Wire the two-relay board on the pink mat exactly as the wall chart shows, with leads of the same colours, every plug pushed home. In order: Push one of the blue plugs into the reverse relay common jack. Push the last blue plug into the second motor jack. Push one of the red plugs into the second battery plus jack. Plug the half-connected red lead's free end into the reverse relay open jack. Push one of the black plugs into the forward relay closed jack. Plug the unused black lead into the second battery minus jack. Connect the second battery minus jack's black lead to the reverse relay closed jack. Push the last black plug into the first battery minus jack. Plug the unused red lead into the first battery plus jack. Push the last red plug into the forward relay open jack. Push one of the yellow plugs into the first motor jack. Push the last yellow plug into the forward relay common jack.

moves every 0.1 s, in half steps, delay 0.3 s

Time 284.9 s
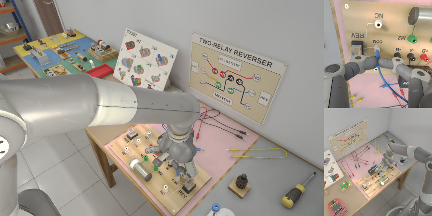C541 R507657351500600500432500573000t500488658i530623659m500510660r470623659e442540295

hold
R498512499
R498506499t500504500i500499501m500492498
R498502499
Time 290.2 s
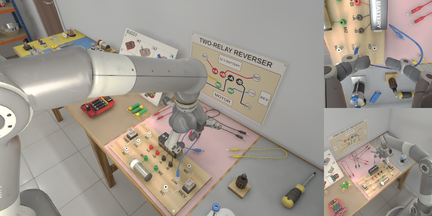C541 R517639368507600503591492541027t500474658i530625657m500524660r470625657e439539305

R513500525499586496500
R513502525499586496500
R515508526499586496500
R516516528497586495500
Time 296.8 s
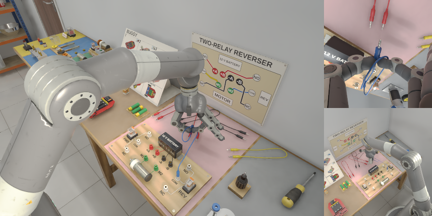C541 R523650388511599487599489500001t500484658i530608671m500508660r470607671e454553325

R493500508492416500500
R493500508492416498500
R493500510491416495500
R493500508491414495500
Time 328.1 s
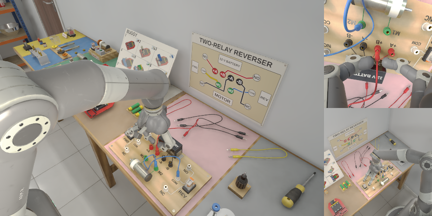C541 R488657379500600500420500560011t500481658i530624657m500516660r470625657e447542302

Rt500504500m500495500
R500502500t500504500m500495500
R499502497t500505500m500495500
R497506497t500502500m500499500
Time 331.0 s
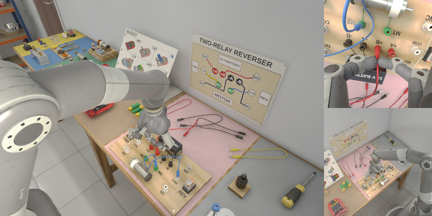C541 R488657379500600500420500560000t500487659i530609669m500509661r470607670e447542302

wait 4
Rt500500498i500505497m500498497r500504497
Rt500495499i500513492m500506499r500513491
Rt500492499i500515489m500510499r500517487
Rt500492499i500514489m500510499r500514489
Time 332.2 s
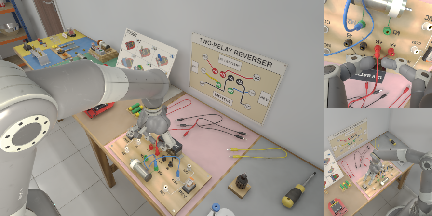C541 R488657379500600500420500560016t500479658i530622659m500519660r470623658e446542302

hold
R500498500
R500490500
R500480500
R498462499
R500444500
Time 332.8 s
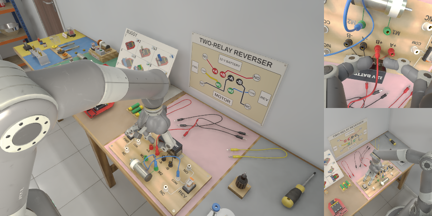C541 R488656379500600500420500560019t500478658i530624657m500520660r470624657e446542301

R501432503
R506432506
R523448520499502502500
R542470538501502504500
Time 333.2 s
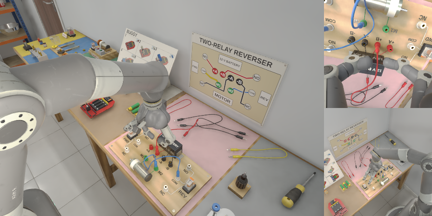C541 R488647379500600500420500560019t500478658i530624657m500520660r470624657e440539300

R566494558503500505500
R578510571503500505500
R580522573503502503500
R575530568503502503500
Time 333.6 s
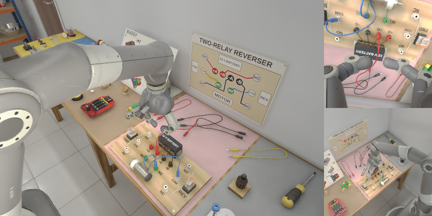C541 R495637385499600501420498560019t500478658i530624657m500520660r470624657e449544304

R562544555
R551562545503500499500
R541572538503500499500
R532570531e538550525
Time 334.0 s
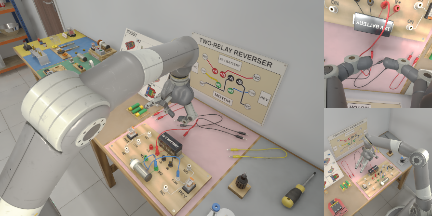C541 R511642400495600503421494561019t500478658i530624657m500520660r470624657e465558317

R524556522503500499500
R517536514
R506516506
hold
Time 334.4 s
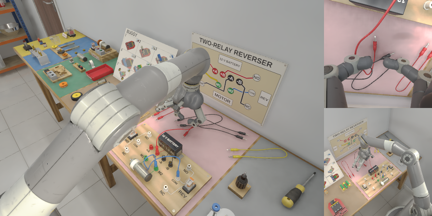C541 R520656408494600503421494561019t500478658i530624657m500520660r470624657e473569324

hold
hold
hold
hold
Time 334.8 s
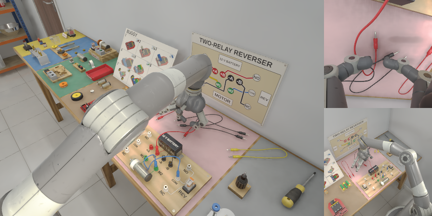C541 R521660409495600504421494561019t500478658i530624657m500520660r470624657e474571324

hold
hold
R501510498501498503500
R499524497503494503500
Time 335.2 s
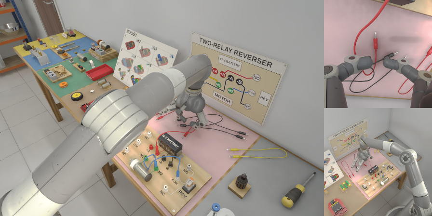C541 R521660409495600504421494561019t500478658i530624657m500520660r470624657e474570324

R497542495503492503500
R497550495503492503500
R497548497501494503500
R501538498
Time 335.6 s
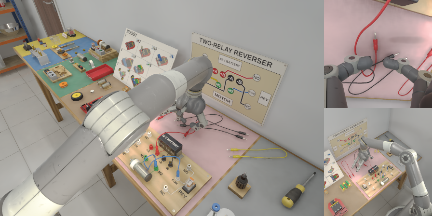C541 R521663409493600505419491559019t500478658i530624657m500520660r470624657e476572323

R500524500
R500512500
hold
R498504499
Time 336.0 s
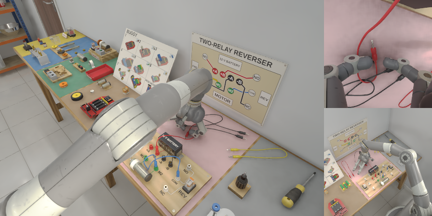C541 R521673408491599505418490556019t500478658i530624657m500520660r470624657e478576323

hold
Rt500500501
Rt500501501m500499500
Rt500505501m500495500
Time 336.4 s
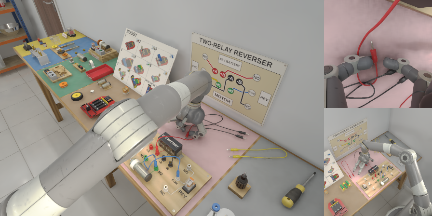C541 R521674408492600506418490556018t500478657i530624657m500520660r470624657e478575323

hold
Rm500495500
Rt500504500m500495500
Rm500495500
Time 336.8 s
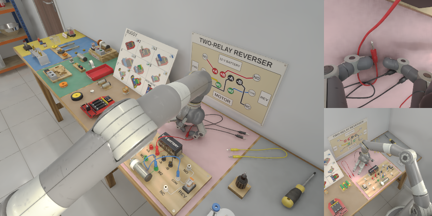C541 R521674408492600506418490556014t500480658i530624657m500517660r470624657e478575323

Rt500504500m500495500
Rt500504500m500495500
Rt500499500m500499500
Rt500502499i500498502m500496498r500498502
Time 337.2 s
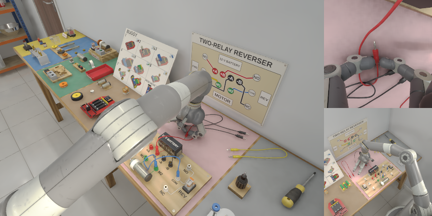C541 R521674408492600505418490556004t500483658i530624657m500511660r470624657e478575323

Rt500503498i500494505m500494497r500496504
R499500502i500493506r500494505
R499494502i500492506r500492506
R500480500i500492506r500492506
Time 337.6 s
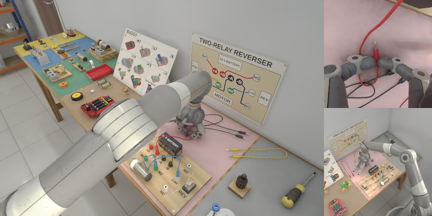C541 R521674408492600506418490556002t500483658i530622659m500509660r470623658e478575323

R501462498t500504499i500492506m500495497r500493505
R497448491506504494500t500505498i500492505m500494496r500493505
R494442479513514485500i500492505m500493496r500492505
R489446463518522476500t500505498i500492505m500492496r500492505
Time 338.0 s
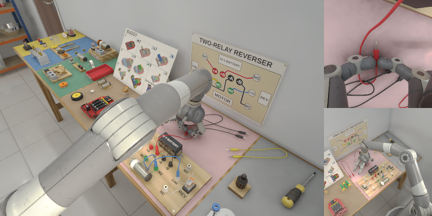C541 R520669408492599506418490556001t500484658i530613666m500509660r470614665e477574323

R485462455520524469500i500492505r500492505
R481478454520524469500i500492504r500492505e427422433
R481496460514518477500r500491504e444448453
R480512471509510486500e461468477
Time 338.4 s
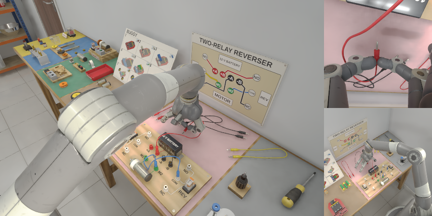C541 R518658400514597519427497568001t500484658i530601673m500509660r470603672e466556309

R486518483i500497501r500496502
R490514491
R497508495
hold
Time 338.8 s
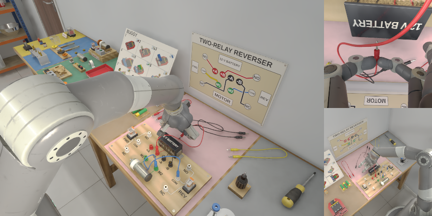C541 R515660395525594524431500573001t500484658i530596676m500509660r470596676e457548302

hold
hold
hold
hold
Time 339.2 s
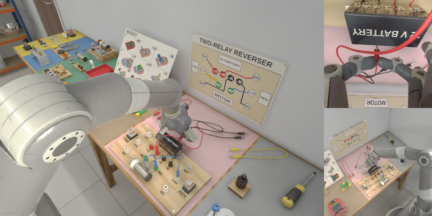C541 R515661394524594523431500573001t500484658i530595676m500509660r470595676e457548302

R500502500
hold
hold
R500500500501502498500
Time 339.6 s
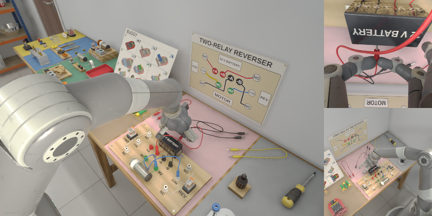C541 R515661394524594523431500573001t500484658i530595676m500509660r470595676e457548302

hold
hold
R499498497
R495494496
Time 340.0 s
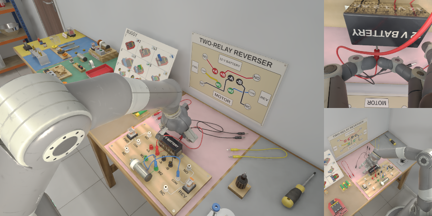C541 R515661394525594523432500573001t500484658i530595676m500509660r470595676e456548303

R492488493
R490482491497500501500
R489478488497500503500
R487478489496500505500
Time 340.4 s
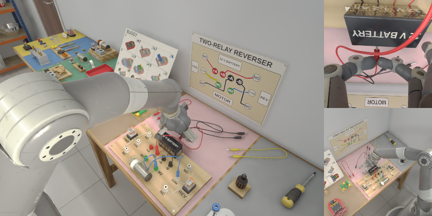C541 R514660394525594523432500573001t500484658i530595676m500509660r470595676e455547302

R485480487493500508500
R484482484490500512500
R483484482488500513500
R484486484488500511500
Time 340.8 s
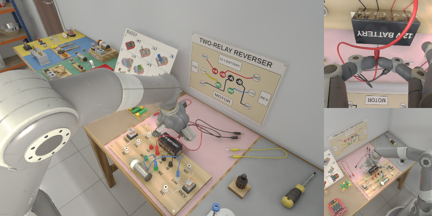C541 R511655391522595521432500573002t500484659i530595676m500510661r470595676e453545300

R487492489491500510500
R490496493494500506500
hold
R499498497t500506496m500491494r500499500
